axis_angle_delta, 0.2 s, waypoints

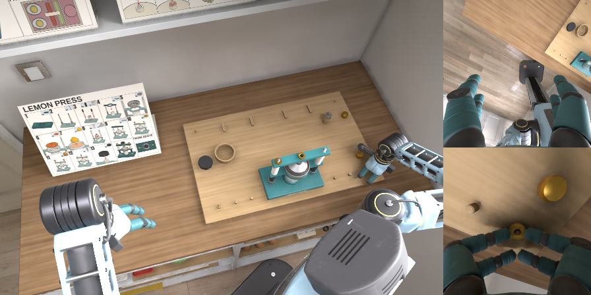R 138 -538 875, -5 0 -100, 1 -100 0, 17, tips 18 -16 109, 19 17 109, -19 9 109, -19 -9 109. L 412 261 1386, 0 0 -100, 0 -100 0, 112, tips 19 66 131, 19 -66 131, -19 -66 131, -19 66 131. Base. Camera 173 210 2047, 33 -32 -89, -69 -72 0

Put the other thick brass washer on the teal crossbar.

right position: 0.0 0.0 -0.1; gripper: 1.0; thumb: 0.0 0.3 -0.2; index: 0.0 -0.5 -0.2; middle: 0.0 -0.4 -0.3; ring: 0.0 0.4 -0.3
left position: 0.0 0.0 0.0
